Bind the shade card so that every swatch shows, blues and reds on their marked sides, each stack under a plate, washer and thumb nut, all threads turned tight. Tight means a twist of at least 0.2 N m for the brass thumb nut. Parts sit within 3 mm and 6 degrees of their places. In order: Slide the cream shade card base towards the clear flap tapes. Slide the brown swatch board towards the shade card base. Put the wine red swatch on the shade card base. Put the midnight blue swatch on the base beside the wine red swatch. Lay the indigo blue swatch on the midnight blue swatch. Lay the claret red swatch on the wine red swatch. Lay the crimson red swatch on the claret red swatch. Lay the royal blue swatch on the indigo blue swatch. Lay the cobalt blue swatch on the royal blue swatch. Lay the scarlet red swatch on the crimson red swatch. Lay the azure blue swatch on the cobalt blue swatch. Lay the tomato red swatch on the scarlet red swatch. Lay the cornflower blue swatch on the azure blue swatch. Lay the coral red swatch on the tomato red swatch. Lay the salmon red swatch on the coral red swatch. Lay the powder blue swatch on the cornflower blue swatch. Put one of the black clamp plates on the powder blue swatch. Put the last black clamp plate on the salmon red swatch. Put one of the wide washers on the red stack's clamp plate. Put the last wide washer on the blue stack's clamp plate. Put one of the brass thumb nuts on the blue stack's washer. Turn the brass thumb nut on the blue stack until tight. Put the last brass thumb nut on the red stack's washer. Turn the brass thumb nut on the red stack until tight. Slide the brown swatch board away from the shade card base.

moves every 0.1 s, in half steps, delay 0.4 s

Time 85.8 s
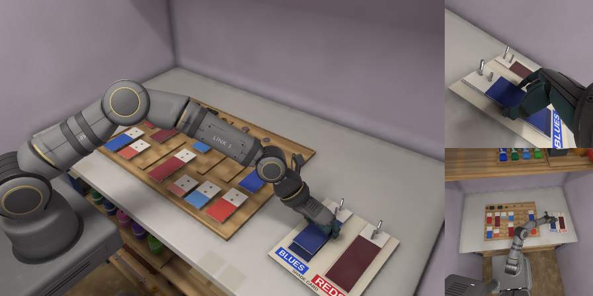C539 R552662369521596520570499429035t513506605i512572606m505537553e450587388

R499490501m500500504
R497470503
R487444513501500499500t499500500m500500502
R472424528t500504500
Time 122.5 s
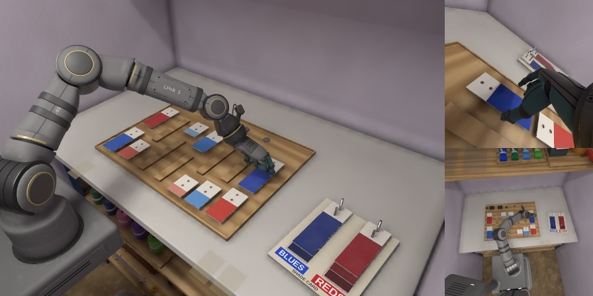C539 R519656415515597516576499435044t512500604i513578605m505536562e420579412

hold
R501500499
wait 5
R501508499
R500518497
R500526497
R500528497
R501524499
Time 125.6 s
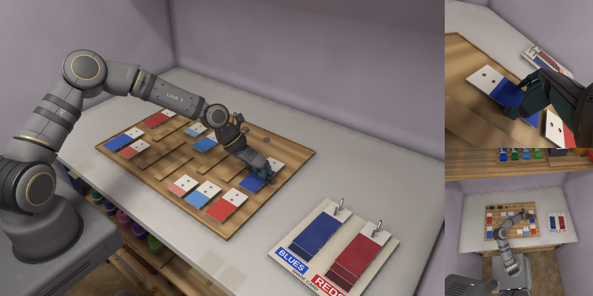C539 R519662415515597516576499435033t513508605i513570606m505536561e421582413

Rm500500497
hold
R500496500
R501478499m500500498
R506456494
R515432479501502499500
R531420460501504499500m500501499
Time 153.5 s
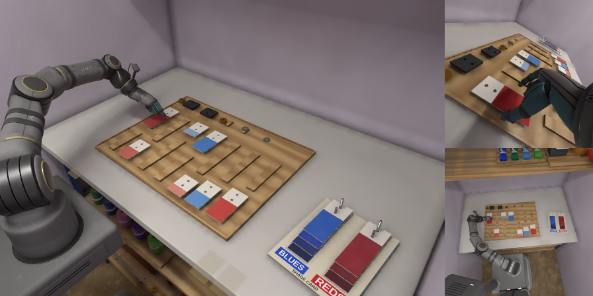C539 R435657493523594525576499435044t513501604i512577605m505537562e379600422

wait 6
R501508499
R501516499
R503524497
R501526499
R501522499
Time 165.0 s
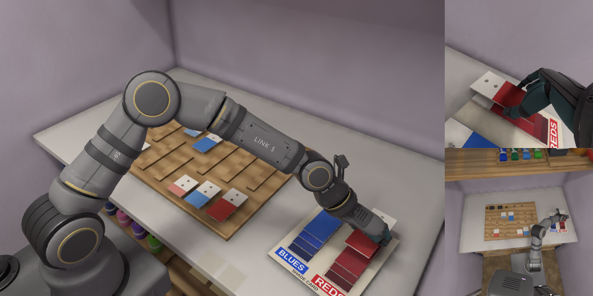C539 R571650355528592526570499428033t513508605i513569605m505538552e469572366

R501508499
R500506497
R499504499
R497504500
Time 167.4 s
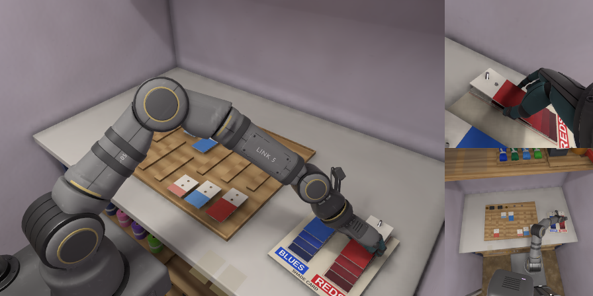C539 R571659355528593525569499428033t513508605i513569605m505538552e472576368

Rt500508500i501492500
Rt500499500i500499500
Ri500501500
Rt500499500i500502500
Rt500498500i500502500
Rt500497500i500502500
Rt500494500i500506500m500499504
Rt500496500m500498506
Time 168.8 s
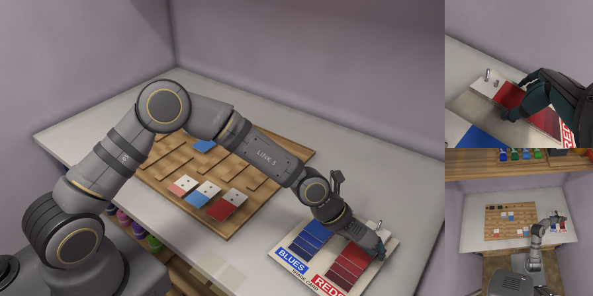C539 R571661355528593525569499428043t513501605i513577606m505536558e472577368

R441432565497498503500
R418450591
R404472605496496504500
R397488612
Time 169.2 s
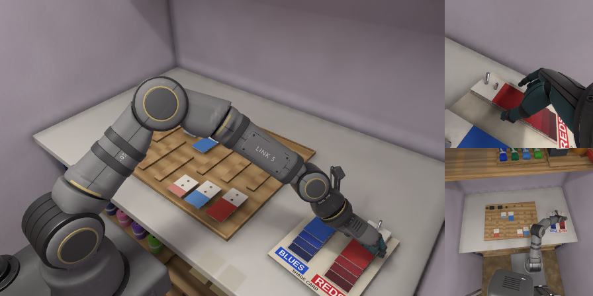C539 R571657356528593525569499428044t513501605i513578606m505537562e470575368

R396494616496496504500
R396498616496498504500
R395500618496498504500
R395500618496498504500
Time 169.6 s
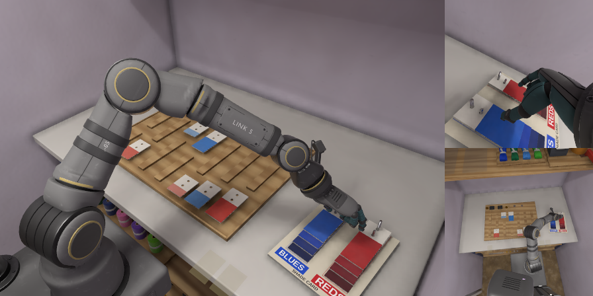C539 R560648368526593524570499429044t513501605i513578606m505537562e457570374

R393500616496496504500
R395500615496496504500
R395500615497496506500
R395500615497496506500
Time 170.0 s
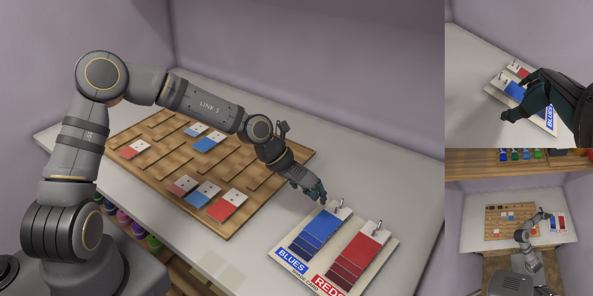C539 R543648386524594523571498430044t513501605i513578606m505537562e442570382

R396500616497496506500
R396500616496498504500
R396500616496498504500
R395500618496498504500
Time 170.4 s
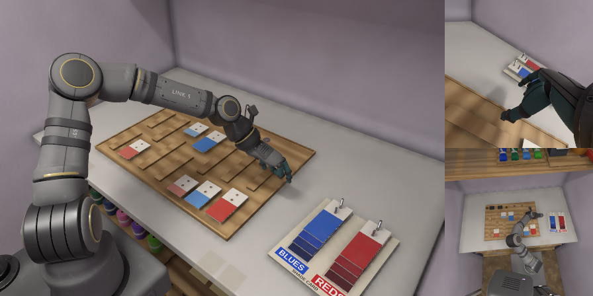C539 R526648404522595521572498431044t513501605i513578606m505537562e428573385

R393500616496496504500
R395502615
R397508612496496504500
R400516609
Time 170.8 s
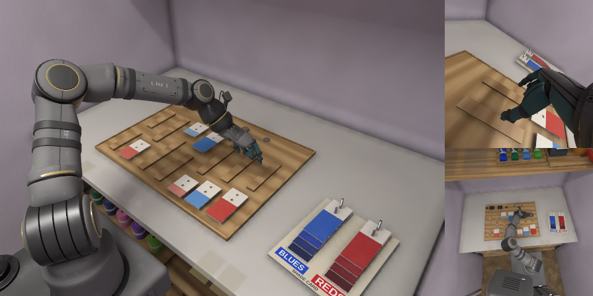C539 R510648422520596519573499432044t513501605i513578606m505537562e419577387

R414530595497496506500
R435544571
R462546544
R482538521
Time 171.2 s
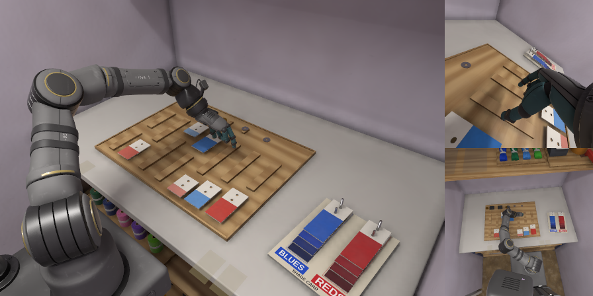C539 R493648440518597518575498433044t513501605i513578606m505537562e414583390

R494522509
hold
R501504499500500500500
hold
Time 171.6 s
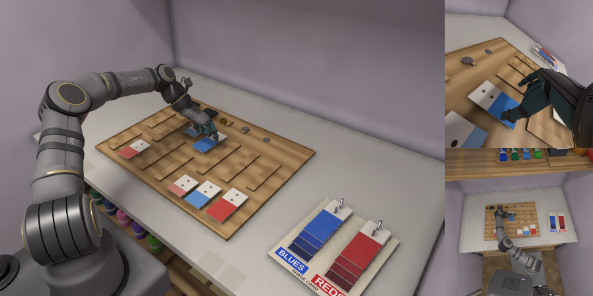C539 R481654453516597516576499435044t513501605i513578606m505537562e415591394

hold
hold
hold
hold
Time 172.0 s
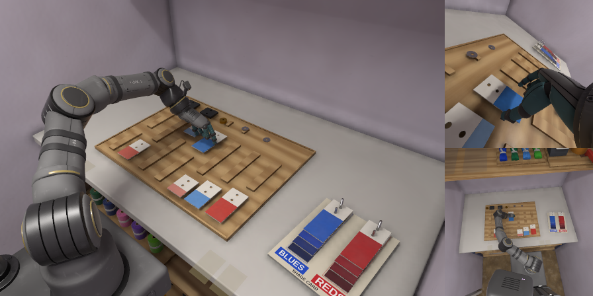C539 R480656454515597516576499435044t513501605i513578606m505537562e416593394

hold
R503498497
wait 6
R503508500500502500500
R503518500500504500500
R503526500
R501526499
R501522499
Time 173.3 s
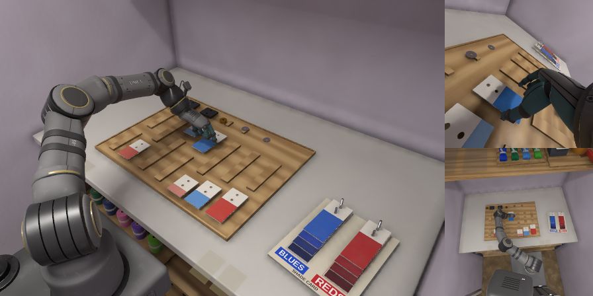C539 R480656454516597516576499435044t513501605i513578606m505537562e415593394

R501516499
R501510499
hold
hold
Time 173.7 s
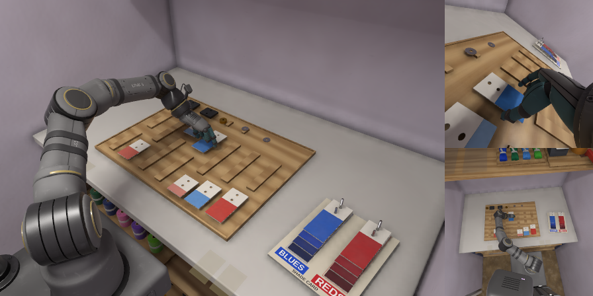C539 R480660454516597516575499433044t513501605i513578606m505537562e416595395

hold
Rt500502500i500498500
Rt500507500i500493500
Rt500501500i500499500
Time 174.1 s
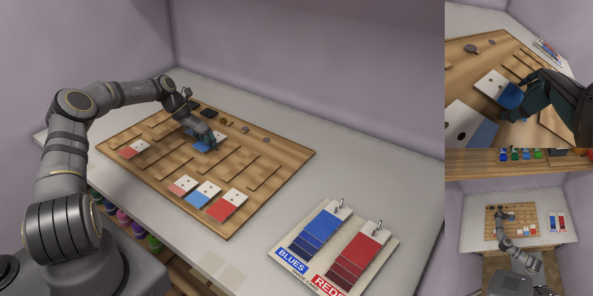C539 R480662454516597516575499433044t513501605i513578606m505537562e416596395

Rt500506500i500495500m500500499
Rt500502500m499500500
Rt500503500m499500500
Rt500503500i500496500
Rm501500500
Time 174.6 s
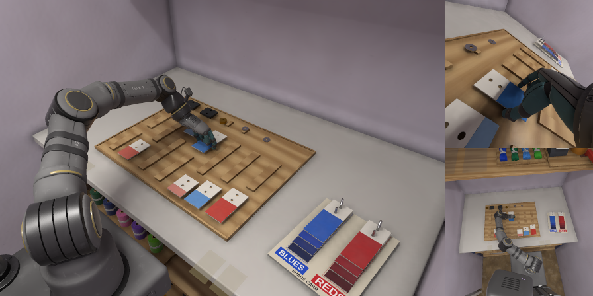C539 R480662454516597516575499433038t513504605i513574606m505537562e416596395

Rt501508500i501491500m501500498
Rt501514499i501486499m501500497
hold
Rt501516498i501485498m500500497
Rm500500497
Rt500515498
Rm500500497
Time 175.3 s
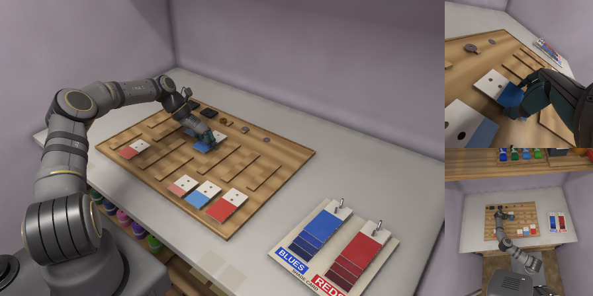C539 R480662454516597516575499433032t513508605i513570606m506537560e416596395

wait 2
R503480497m500500498
R507458493
R518432482500502500500
R532420467
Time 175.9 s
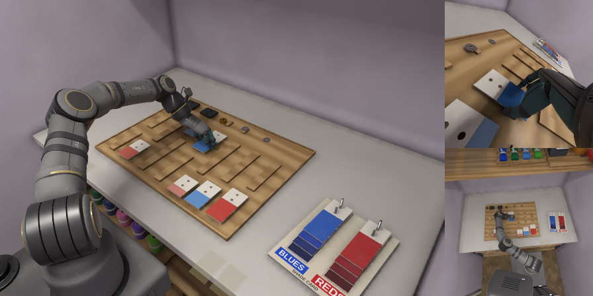C539 R480662454516597516575499433032t513508604i513569606m506537556e416596395

R553424443m500501499
R573440423501502499500
R587464406
R596482398501504499500
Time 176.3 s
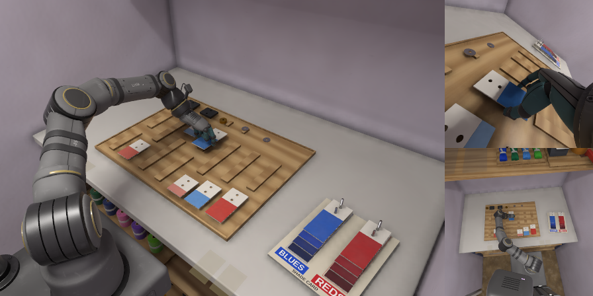C539 R481657453516597516575499433032t513508604i513569606m506537554e416593394

R598494395
R600498393
R600498393501502499500
R600500391501502499500
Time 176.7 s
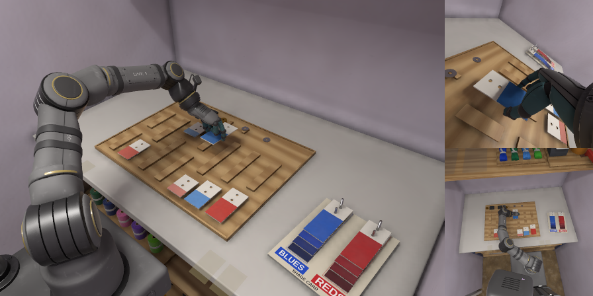C539 R491647444516597516574499433033t513508604i513569606m506538553e416584390

R598500392501504499500
R601500392
R600500393
R600498393501502499500
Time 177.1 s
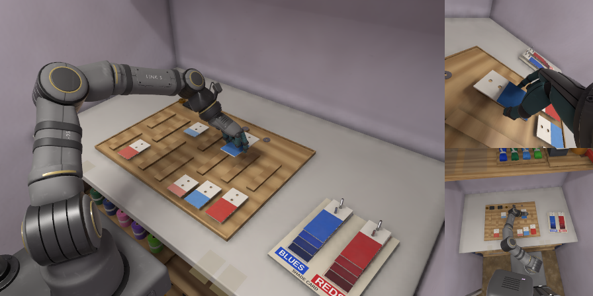C539 R506646427517597517573499431033t513508604i513569606m506538553e420578388

R600498393
R600498393501504499500
R600500393
R598500392
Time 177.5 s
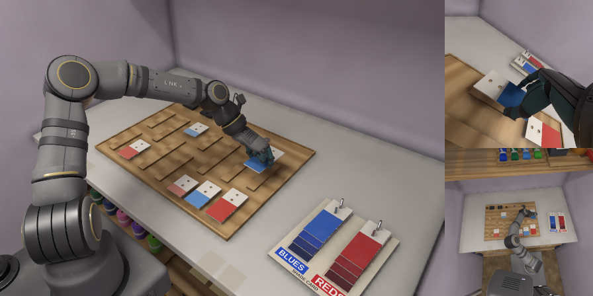C539 R521646411518597517572499430033t512508604i513569606m506538553e427574386

R596500395500502497500
R591502402
R577504416501502499500
R560508436501502499500t502515499
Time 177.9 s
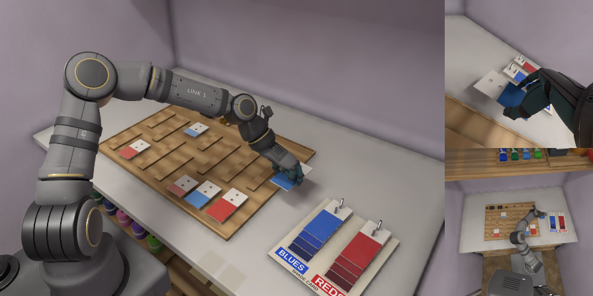C539 R537646394518597517571499429033t512508604i513569606m506538553e438572384

R538512459
R518514479
R507514493
R501512499
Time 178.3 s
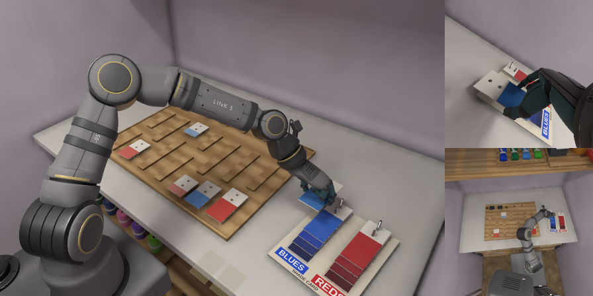C539 R551647379519597517570499429033t512508604i513569606m506538553e451571380

hold
hold
hold
hold
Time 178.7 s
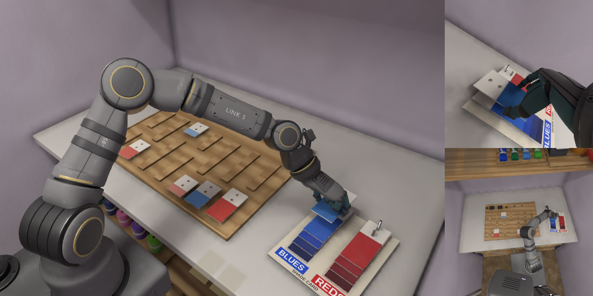C539 R556649374519596518570499428033t513508605i513569605m506538553e455572378

hold
hold
hold
R500500500
hold
Rt500516498
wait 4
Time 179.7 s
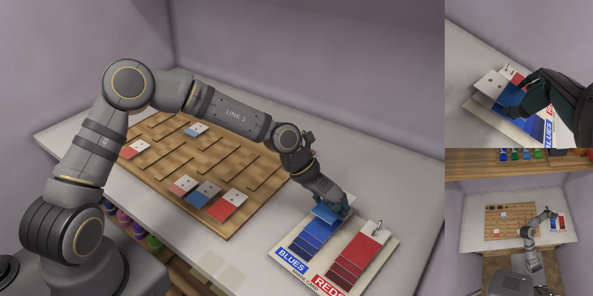C539 R556650374520596518570499428033t514508605i513569605m506538553e455573379

hold
R500502500
R500504497
R500506497
R501508499
R500510500
R501510501
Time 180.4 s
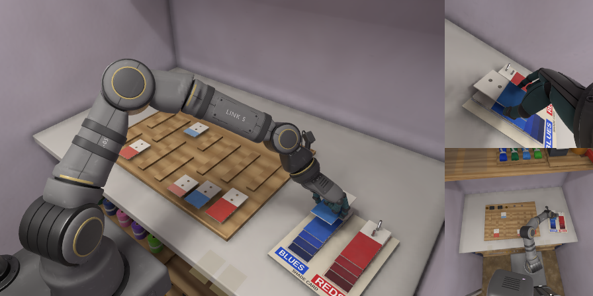C539 R556650374520596518570499428033t513508605i513569605m506538553e455573379

R500508500
R501506499
R500506497
R499504499
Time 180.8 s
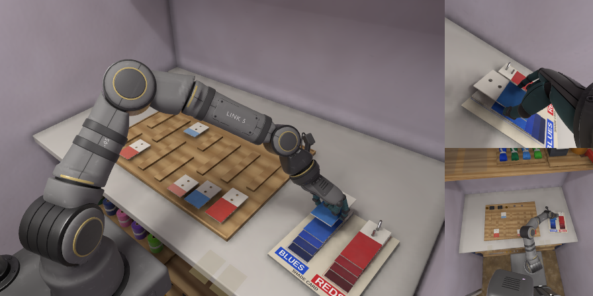C539 R556651374520596518570499428033t513508605i513569605m506538553e456573379

R499504501
R500504503
hold
R500504500
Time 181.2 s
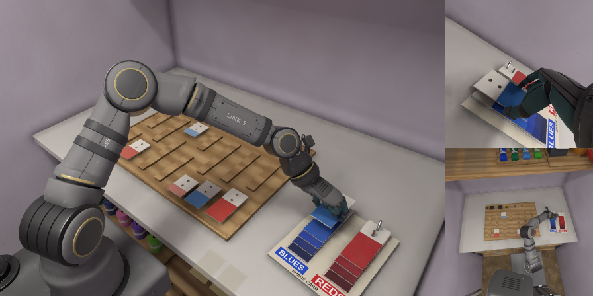C539 R556652373520596518570499428033t513508605i513569605m506538553e456574379

R501504499
R501506499
hold
hold
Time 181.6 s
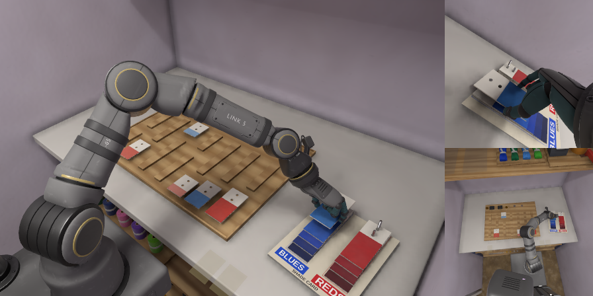C539 R556653374520596518570499428033t513508605i513569605m506538553e456574379

R500500500
hold
hold
R500502500
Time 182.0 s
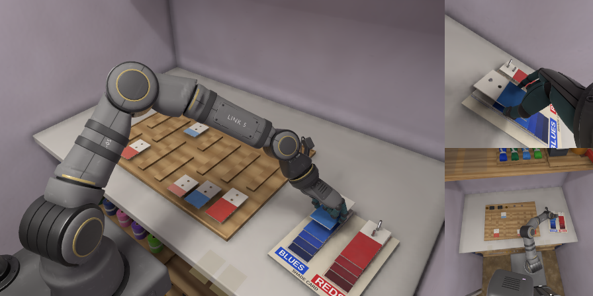C539 R556654374520596518570499428033t513508604i513569605m506538553e456575380

R501508499
R501514499
R501520499
R500522500
R500524500
R500522500
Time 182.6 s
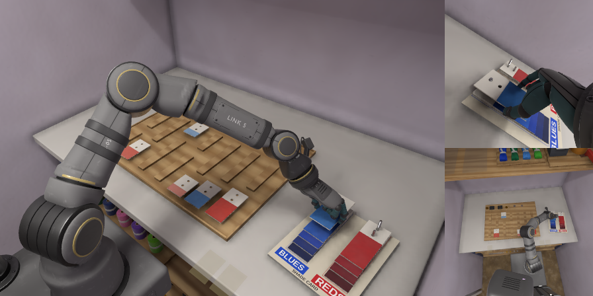C539 R556655374520596518570499428033t513508604i513569605m506538553e456575380

R500518500
R500512500
hold
hold
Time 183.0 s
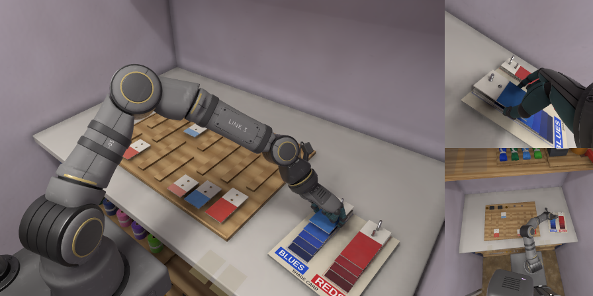C539 R556658374520596518570499428033t513508604i513569605m506538553e457576381

hold
Rt500511499i501488499
Rt500504500i500496500
Rt500499500i500501500
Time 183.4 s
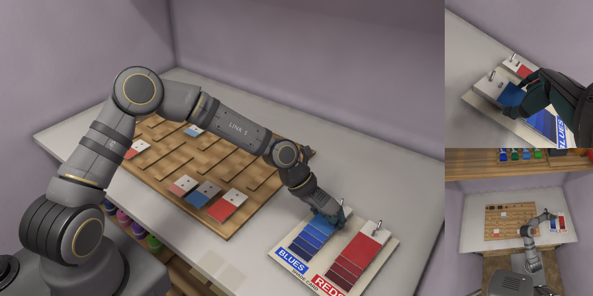C539 R556660374520596518570499428032t513509604i513570605m506538553e458578381

Rt500499500i500501500
Rt500498500i500502500
Rt500498500i500502500
Rt500494500i500505500m500500501
Rt500495500m500499505
Rm500500505
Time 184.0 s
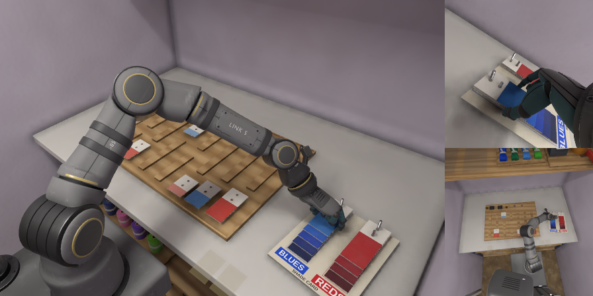C539 R556660374520596518570499428035t513507604i513572605m506538553e458578381

Rt500499500m500500505
R501496499m500500505
R497480500
R490460501499500501500m500499503
R472442506497500503500
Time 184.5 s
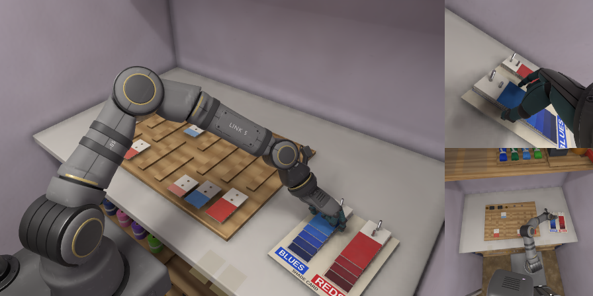C539 R556660374520596518570499428042t513502605i513576605m506537557e458578381

R449436512496498504500m500500501
R418444517494496506500
R393458523494494506500
R374476527493494507500
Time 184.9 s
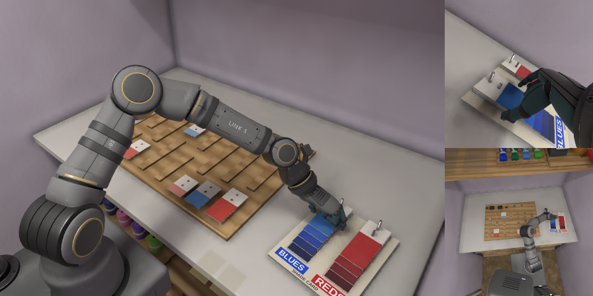C539 R556658374520596518570499428043t513501605i513577605m506537561e457576381

R366490530493494507500
R362498529492494509500
R362500529492494509500
R362502529492494509500
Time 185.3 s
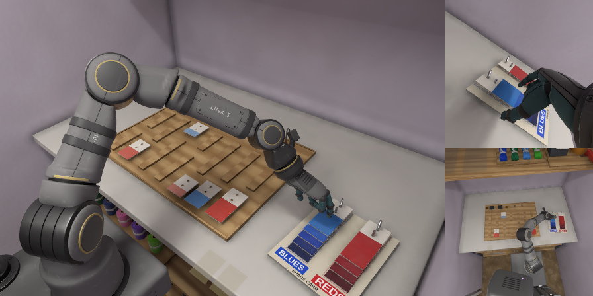C539 R545649376517597516571499429043t513501605i513577605m505537562e446569380

R363506530493494507500
R369516528493496507500
R380526525493496507500
R408538519494496506500
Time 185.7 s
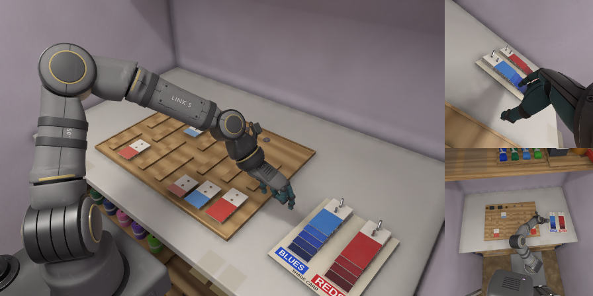C539 R524647380513598512573499432043t513501605i513577605m505537562e429565378

R436544513
R468540507497498503500
R486528503
R497516500
